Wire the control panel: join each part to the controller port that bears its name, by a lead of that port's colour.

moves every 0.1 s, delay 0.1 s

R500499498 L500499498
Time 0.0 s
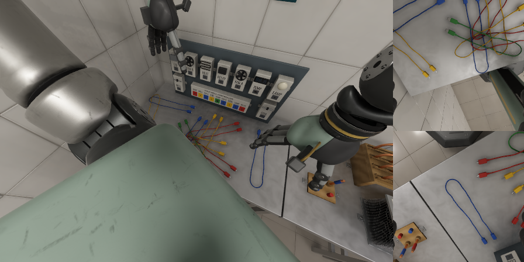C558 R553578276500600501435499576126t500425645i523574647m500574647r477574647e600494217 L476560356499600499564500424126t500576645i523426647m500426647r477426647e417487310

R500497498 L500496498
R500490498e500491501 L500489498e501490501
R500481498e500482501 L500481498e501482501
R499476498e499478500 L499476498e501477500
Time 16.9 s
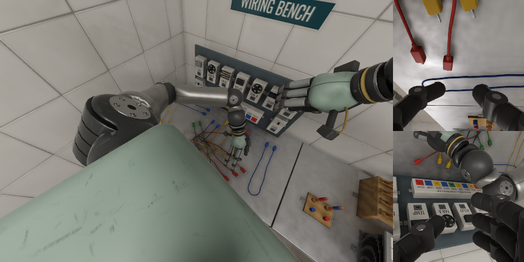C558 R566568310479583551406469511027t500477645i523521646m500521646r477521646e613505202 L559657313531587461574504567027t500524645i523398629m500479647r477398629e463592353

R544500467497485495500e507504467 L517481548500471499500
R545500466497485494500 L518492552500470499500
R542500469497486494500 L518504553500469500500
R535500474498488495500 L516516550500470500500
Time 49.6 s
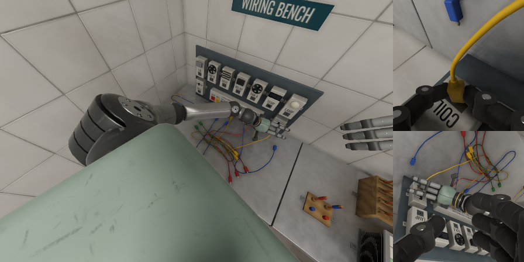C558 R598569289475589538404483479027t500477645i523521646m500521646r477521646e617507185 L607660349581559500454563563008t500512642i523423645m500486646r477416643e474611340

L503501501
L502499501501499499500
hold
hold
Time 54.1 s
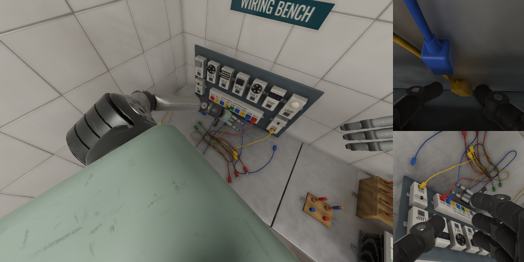C558 R597569288475589538404482479027t500477645i523521646m500521646r477521646e616506183 L558678387558573536445504583031t500525645i523398629m500476647r477401632e443601345

L502501501t500496500m500505500
L500501499
L500502499t500496500m500505500
Lt500496500m500505500e503499502
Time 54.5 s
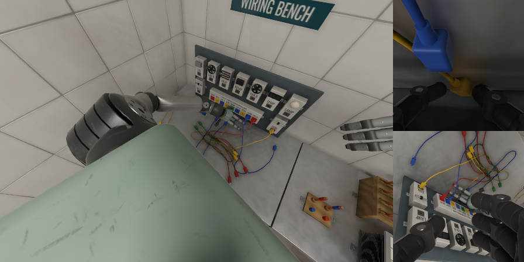C558 R597569288475589538404482479027t500477645i523521646m500521646r477521646e616506184 L559678388558573536445503583023t500523645i523398629m500481647r477398629e445601345

L500501498t500496500m500505500
Lt500496500m500505500
L499500498t500496500m500505500
L496498496t500496500m500502500
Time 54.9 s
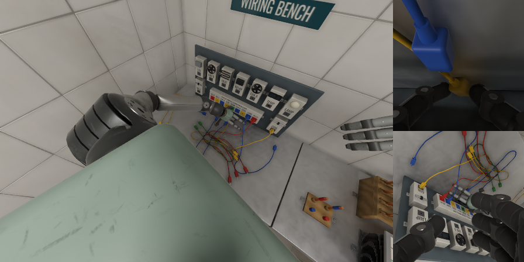C558 R597569288475589538404482479027t500477645i523521646m500521646r477521646e616506184 L559678388558573536445503583017t500520645i523398629m500485647r477397629e445600345

L492496493t500488495i500501501m500519491r500502502
L487493490t500478490i500503503m500533480r500506505
L482490487t500484493i500506505m500526486
L479488485i500506505m500523489r500506505
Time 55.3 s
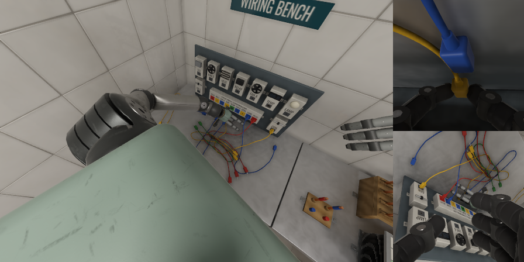C558 R597569288475589538404482479027t500477645i523521646m500521646r477521646e616506183 L554675384558573536445504583010t500517644i523400631m500489645r477402633e439597345

L478486485t500484493i500506505r500506505
L480486486i500506505r500506505
L484487488i500507505r500507505
L490490492
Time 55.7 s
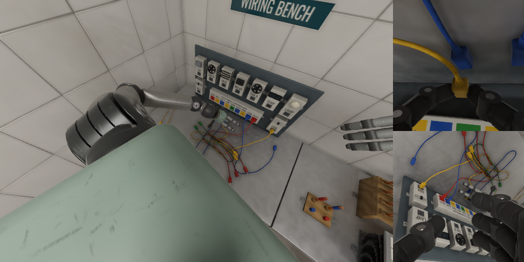C558 R597569288475589538404482479027t500477645i523521646m500521646r477521646e616506183 L546670379558573536445504583010t500517644i523407637m500489645r477408638e430591346

Li500507504
L499498499i500507504r500503502
Li500507504r500503502
Li500507504
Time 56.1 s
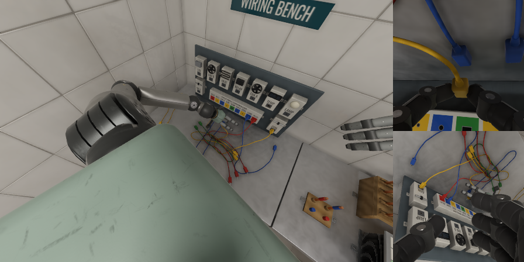C558 R597569288475589538404482479027t500477645i523521646m500521646r477521646e616506183 L544669378558573536445504583010t500517644i523415641m500489645r477412641e429589346

Li500507504
hold
hold
hold
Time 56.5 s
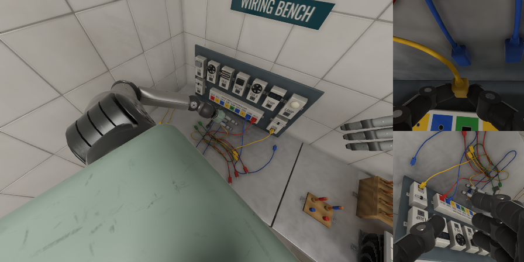C558 R597569288475589538404482479027t500477645i523521646m500521646r477521646e616506183 L544669378558573536445504583010t500517644i523421645m500489645r477414642e429589346

L501490496499499499500
L505481492497498498500
L515476484492496495500
L524476475488494491500
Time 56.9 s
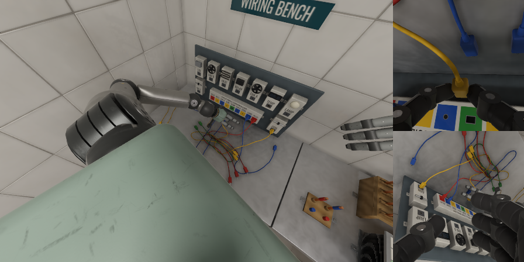C558 R597569288475589538404482479027t500477645i523521646m500521646r477521646e616506183 L546664376559573534443508582010t500517644i523422645m500489645r477414642e429588346

L529480472486493489500
L530486476486494490500t500482492m500525488r500499499
L524495492491497494500t500484493m500522489
L516503506r500500499
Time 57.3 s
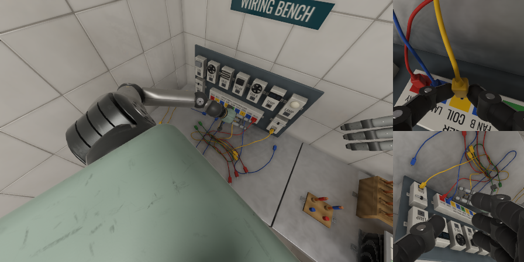C558 R597569288475589538404482479027t500477645i523521646m500521646r477521646e616506184 L559657366567570526439532572010t500517644i523422645m500489646r477414642e433592346

L507503507500500499500r500502501
Lr500504502
Lr500506503
hold
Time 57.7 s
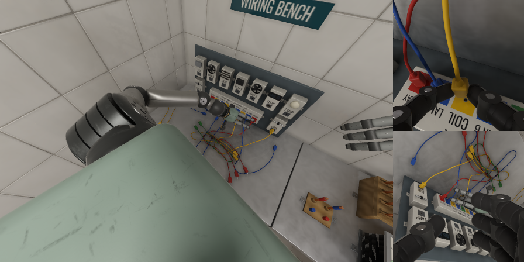C558 R597569288475589538404482479027t500477645i523521646m500521646r477521646e616506183 L561658368567569526439533572010t500517644i523422645m500489646r477417643e436595346

hold
L501500501r500503501
L502500503
L503499503
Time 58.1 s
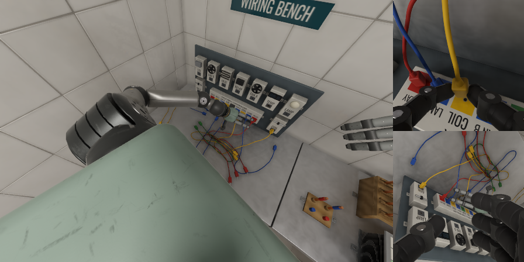C558 R597569288475589538404482479027t500477645i523521646m500521646r477521646e616506183 L562658369567569526439533572010t500517644i523422645m500489646r477421645e437595346

L503499503499501499500
L502499503
L502499503
L503499503
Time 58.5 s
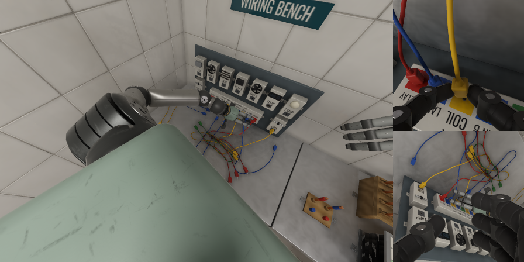C558 R597569288475589538404482479027t500477645i523521646m500521646r477521646e616506183 L563658371568569524440534572010t500517644i523422645m500489646r477422645e438596346

L503499503500501500500
L503499503
L503499503
L503499503
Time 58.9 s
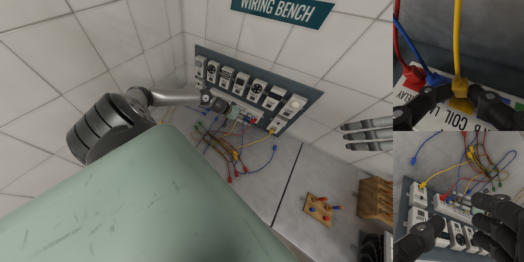C558 R597569288475589538404482479027t500477645i523521646m500521646r477521646e616506183 L565658373568569524440534572010t500517644i523422645m500489646r477422645e440596346

L502499504
L503499504
L503499503
L503499503
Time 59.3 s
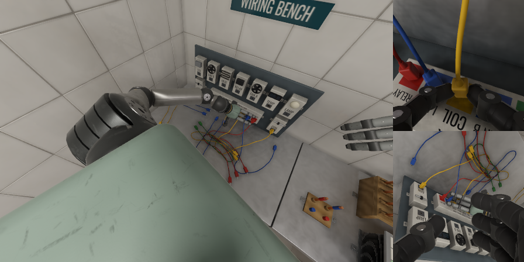C558 R597569288475589538404482479027t500477645i523521646m500521646r477521646e616506183 L566658375568569524440534572010t500517644i523422645m500489646r477422645e441597347

L504499504t500480491m500527486
L505499506t500477488m500531482
L505500505t500474486m500536478
L505500506t500471484m500540473
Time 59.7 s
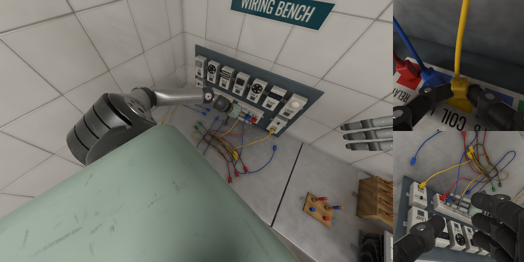C558 R597569288475589538404482479027t500477645i523521646m500521646r477521646e616506184 L567659376568569523440534573009t500516643i523422645m500489645r477422645e443597347

L506500507t500469482m500543468
L507500508t500468481m500545466
L508500509
L509500510t500470482m500546464
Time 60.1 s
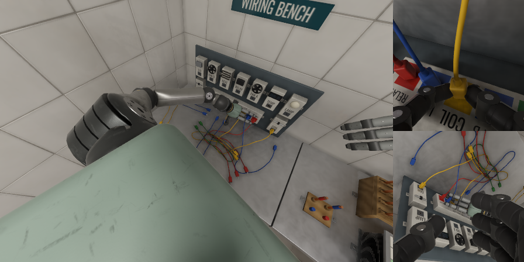C558 R598569289475589538404483479027t500477645i523521646m500521646r477521646e617507185 L568659377568569523441534573008t500515643i523422645m500488645r477422645e445598348

L510500511
L509500509
L511500511
L512500512
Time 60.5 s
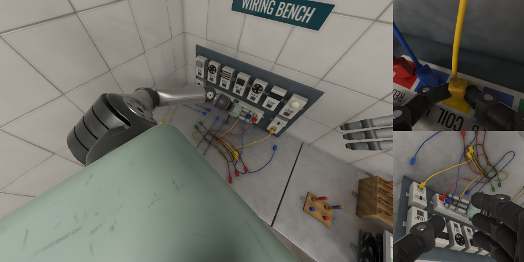C558 R598569289475589538404483479027t500477645i523521646m500521646r477521646e618507185 L570659379568570523440534573008t500513641i523422645m500487645r477422645e447598348

L502501500500500500500
L502500500500499499500
hold
hold
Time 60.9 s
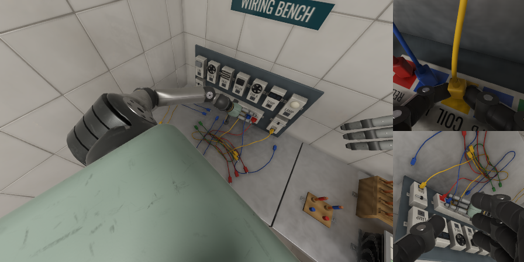C558 R598569289475589538404482479027t500477645i523521646m500521646r477521646e616507184 L568659378568570523440535572008t500513641i523422645m500487646r477422645e445598347

hold
hold
L504500500t500477488m500541473
L503499499501500499500t500491496m500518492
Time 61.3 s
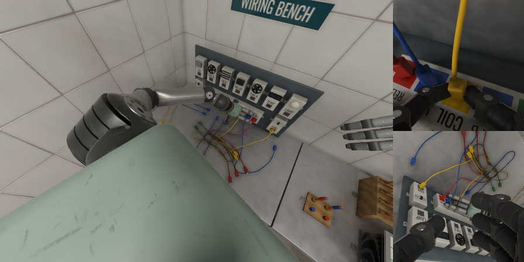C558 R597569289475589538404482479027t500477645i523521646m500521646r477521646e617506184 L568659378568569523440535572008t500513641i523422645m500487646r477422645e445598347

Lt500501500m500500501
L502499499
L501498498m500499500
L499497497m500501499
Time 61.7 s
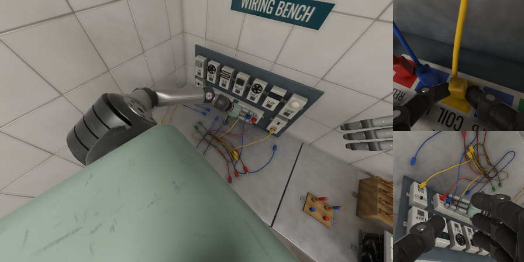C558 R597569288475589538404482479027t500477645i523521646m500521646r477521646e616506184 L568659378569569524440534572012t500516642i523422645m500486647r477422645e444598347

L496494496t500500499m500500499
L492491494500500500500t500502500m500497499
L483487487t500502499
L474488482501501501500t500503501i500497499m500496500r500497499
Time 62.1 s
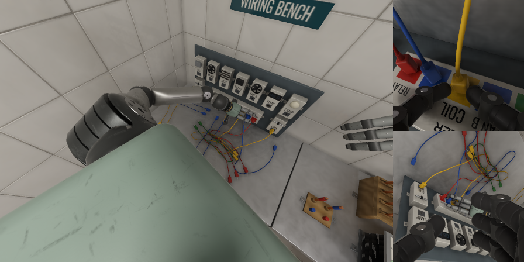C558 R597569288475589538404482479027t500477645i523521646m500521646r477521646e616506183 L565656376569569524440535572014t500517642i523422645m500484646r477422645e441596347

L466501490505503507500t500504502i500487492m500495501r500487493
L463516500509506513500t500504503i500486492r500483491
L467523508510507515500i500486492r500484490
L474524511509507514500t500502502i500487491r500487491
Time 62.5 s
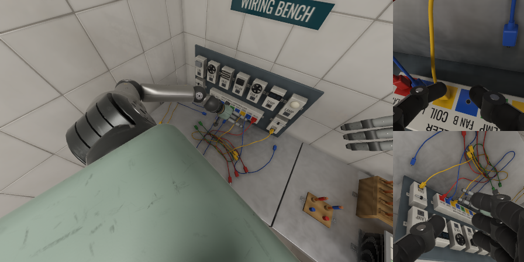C558 R597569288475589538404482479027t500477645i523521646m500521646r477521646e616506184 L549661374559576527442517580024t500521644i523408638m500479647r477407637e432589348

L481519510507505511500i500490492m500499500r500491493
L487512506505503507500t500501501i500496496
L493505503503501504500t500501500i500496496r500497497
L497501500i500496496
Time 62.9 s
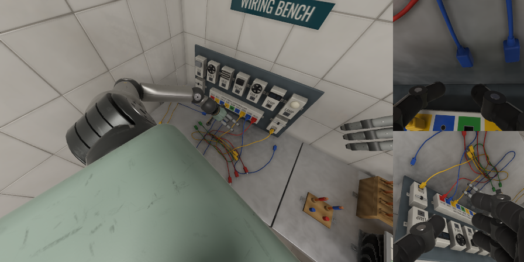C558 R597569288475589538404482479027t500477645i523521646m500521646r477521646e616506183 L543667377551580530445504583026t500523645i523403634m500479647r477399630e432588347

Li500496497
Lr500496497
L501500499i500496496r500497498
L502504500499500502500i500497497r500496497
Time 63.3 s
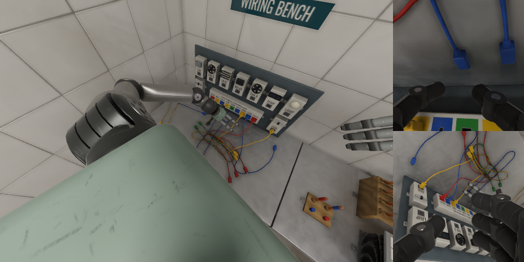C558 R597569288475589538404482479027t500477645i523521646m500521646r477521646e616506183 L543667377551581530445504583027t500523645i523400632m500479647r477399631e432588348

L504509500497500504500r500499499
L505515500496499506500i500498498
L505519500496499506500
L503518500498500504500
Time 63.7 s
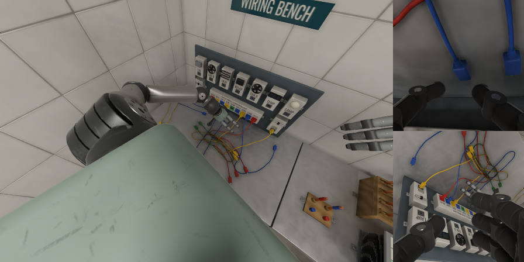C558 R597569288475589538404482479027t500477645i523521646m500521646r477521646e616506183 L545672378545585527444504583027t500523645i523398629m500479647r477397629e437592348

L501514499t500499500m500502500
L500508499t500495500m500506500
hold
L499503498m500506500
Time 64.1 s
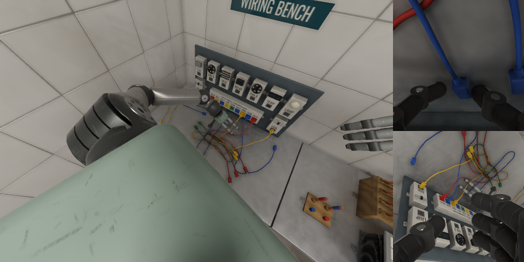C558 R597569288475589538404482479027t500477645i523521646m500521646r477521646e616506184 L545677379544586526444503583022t500522645i523397629m500481647r477397629e440595347

Lt500496500m500506500
Lt500496500m500506500
L500502497t500496500m500506499
Lt500494498i500501501m500511496r500501501
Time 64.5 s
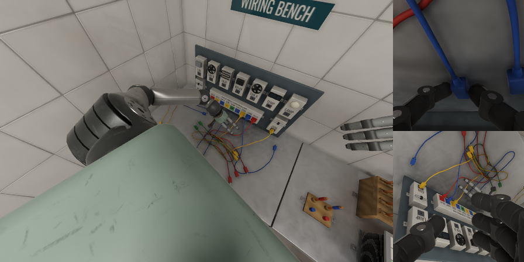C558 R597569288475589538404482479027t500477645i523521646m500521646r477521646e616506184 L545677379543586527444503583014t500519645i523397629m500487647r477397629e441595347

L499501497t500479491i500504503m500530483r500504503
L498500495t500468482i500506505m500544467r500506505
L496497493t500464479i500506505m500547462r500506505
L491495487i500506505r500506505
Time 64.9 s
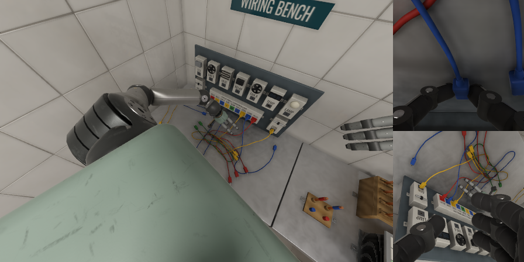C558 R597569288475589538404482479027t500477645i523521646m500521646r477521646e616506183 L544677377543586526444503583009t500517644i523402633m500490646r477402633e439595347

L487494481t500471484i500506505m500541470r500506505
L483493475t500473486i500507505m500539473r500507505
L482492472t500470483i500507504m500543468r500507505
L483488475i500507504m500542468
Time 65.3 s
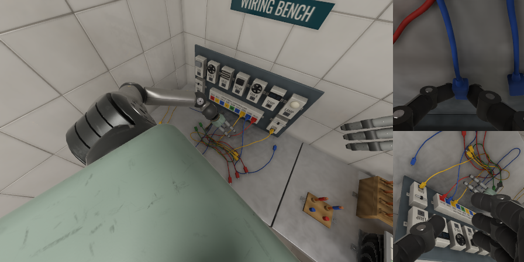C558 R597569288475589538404482479027t500477645i523521646m500521646r477521646e616506183 L538674367544586526444503583009t500517644i523409638m500490646r477409639e432591346

L487486480t500475488i500507504m500536477r500507504
L493490488t500481492i500507504m500529484
Lt500484494i500507504m500524488
Li500507504r500503502
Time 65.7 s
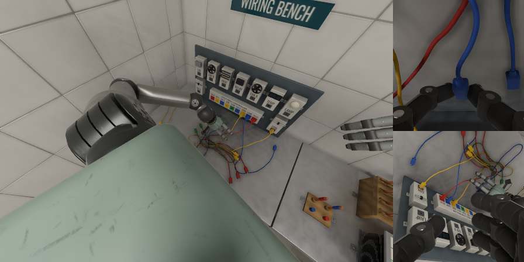C558 R597569288475589538404482479027t500477645i523521646m500521646r477521646e616506184 L535671362544586526444503583009t500517644i523416642m500490646r477416643e429587347

Li500506503r500503501
L500498500
L505493502499498498500t500483493r500501500
L512487505497496496500r500502501
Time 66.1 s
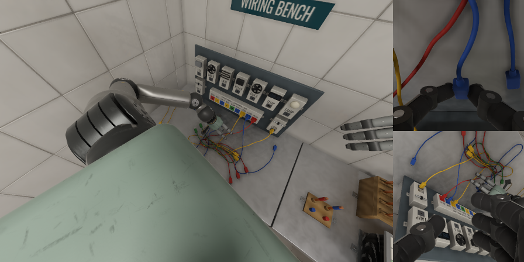C558 R597569288475589538404482479027t500477645i523521646m500521646r477521646e616506183 L535670362544586526444504583010t500518645i523422645m500490646r477419644e428587347

L522479509496495494500r500503501
L529473513495493492500
L532473516495493491500
L531477518496493491500
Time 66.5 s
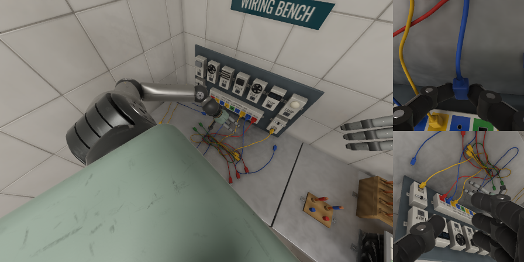C558 R597569288475589538404482479027t500477645i523521646m500521646r477521646e616506183 L547660369551582524437516576010t500518645i523423645m500490646r477422645e434589348

L524488517
L516498515499498498500
L508501508
L502500501
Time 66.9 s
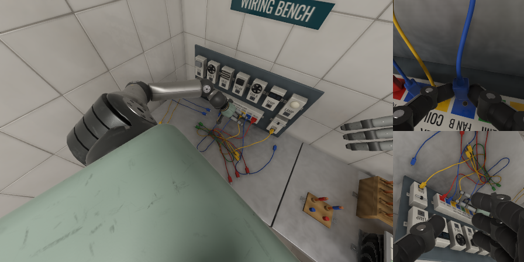C558 R597569288475589538404482479027t500477645i523521646m500521646r477521646e616506183 L555657375554581524435522573010t500518645i523423645m500490646r477422645e439592349

hold
hold
L499499499
hold
hold
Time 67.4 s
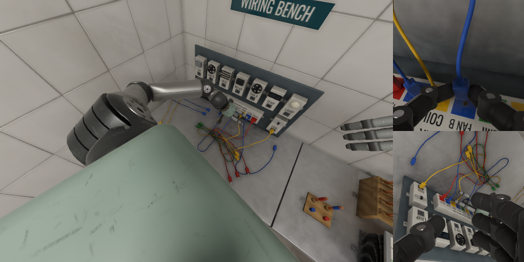C558 R597569288475589538404482479027t500477645i523521646m500521646r477521646e616506183 L555658375554580525435521573010t500518645i523423645m500490646r477422645e440592349

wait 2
L501498500
L502499502
L503499503500501500500
L503499503
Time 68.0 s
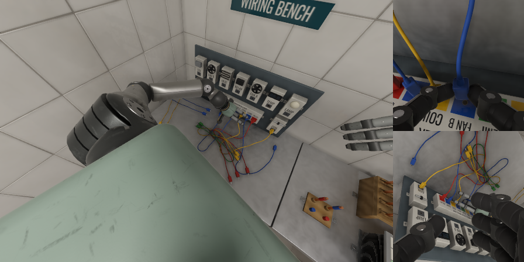C558 R597569288475589538404482479027t500477645i523521646m500521646r477521646e616506183 L555658376554580525435521573010t500518645i523423645m500490646r477422645e441593349

L503499503500501500500
L502499503
L502498503500501500500
L503498503
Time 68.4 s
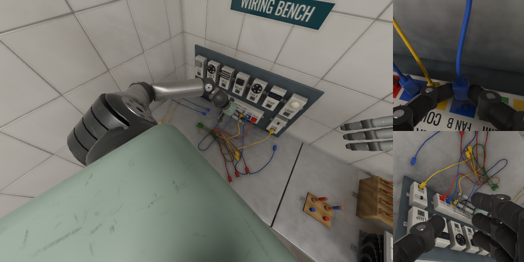C558 R597569288475589538404482479027t500477645i523521646m500521646r477521646e616506183 L557658378554581524436522574010t500518645i523423645m500490646r477422645e442593349

L503499503
L503499503
L503499503
L503499503
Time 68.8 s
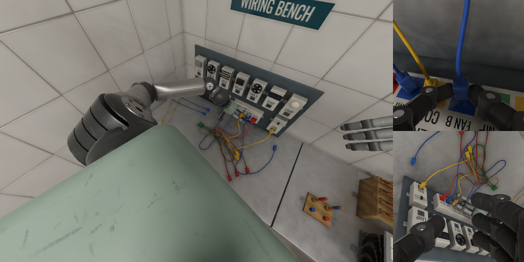C558 R597569288475589538404482479027t500477645i523521646m500521646r477521646e616506183 L558658379554581523436522574010t500518645i523423645m500490646r477422645e444593349

L503499503
L503498503
L503499504t500482492m500526486
L504499505t500478490m500531482
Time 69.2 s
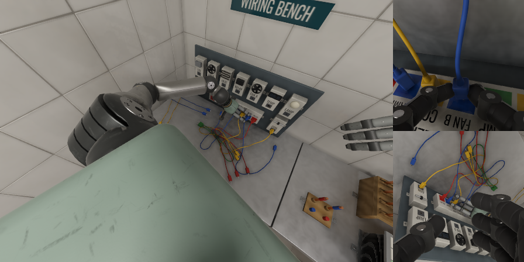C558 R597569288475589538404482479027t500477645i523521646m500521646r477521646e616506183 L559658381554581523436522574010t500518645i523423645m500490646r477422645e446594350

L505500505t500474487m500535477
L506500506t500472485m500539473
L506499507t500469483m500543468
L507499508t500467480m500546462
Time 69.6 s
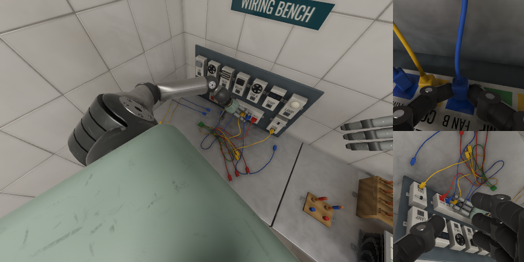C558 R597569289475589538404483479027t500477645i523521646m500521646r477521646e617506184 L561658383554581523437521574009t500517644i523423645m500490646r477422645e448594351

L507500507
L507500508
L509500509t500468481
L510500511
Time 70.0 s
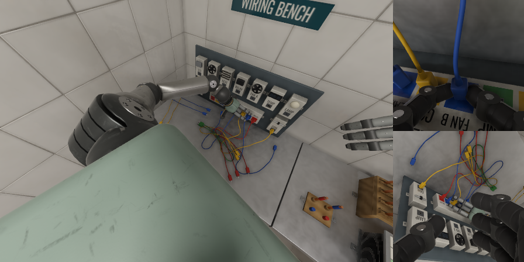C558 R597569289475589538404483479027t500477645i523521646m500521646r477521646e617507185 L562659384554581523437521574008t500516643i523423645m500489646r477422645e450595351

L501501501500500500500
L501500500
hold
hold
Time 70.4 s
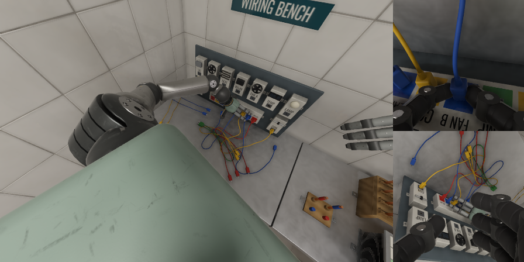C558 R598569289475589538404482479027t500477645i523521646m500521646r477521646e616507184 L561659383553582522436521574008t500515643i523423645m500489646r477422645e449594350

hold
hold
L503500500501500499500
hold
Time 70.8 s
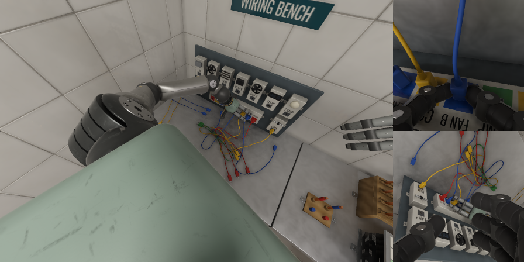C558 R597569289475589538404482479027t500477645i523521646m500521646r477521646e617506184 L561659383553581522436521574008t500515643i523423645m500489646r477422645e449594351

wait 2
L502500500t500476488m500539475
L501499499t500491497m500515494
Lt500501500m500501500
L501499499m500499500
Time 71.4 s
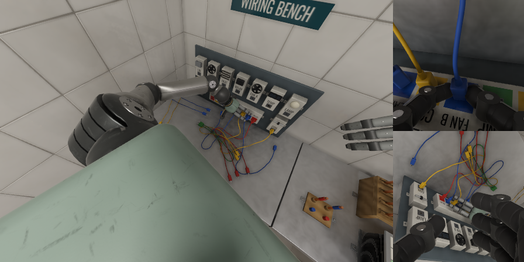C558 R597569288475589538404482479027t500477645i523521646m500521646r477521646e616506184 L561658383554581523436521574009t500516643i523423645m500489646r477422645e448594350

L500498498
L499497498m500501499
L496493496t500500499m500500499
L492489493t500504500i500497499m500495499r500497499
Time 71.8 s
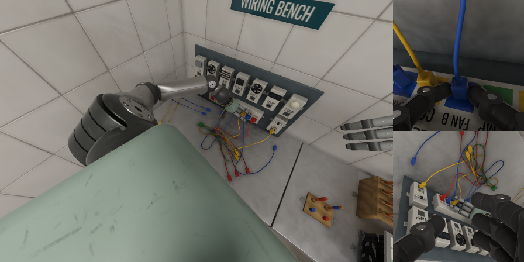C558 R597569288475589538404482479027t500477645i523521646m500521646r477521646e616506183 L560658382554581523437521574013t500518643i523423645m500486647r477422645e446594350

L484484486t500507501i500487493m500491500r500487493
L475484482501500500500t500507501i500486492m500492500r500483491
L466493495505501500500i500486492m500495501r500481488
L461505512510502500500t500501501i500487491r500487491
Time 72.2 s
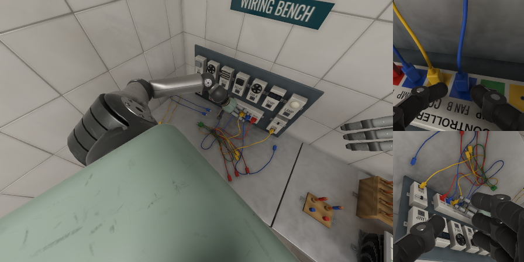C558 R597569288475589538404482479027t500477645i523521646m500521646r477521646e616506183 L554653378554581524437521574025t500523644i523414641m500480646r477413640e439590350

L461517525513502500500i500489492r500493494
L464525529513502499500i500492493r500495496
L474531523510502499500
L485533513507502499500r500496496
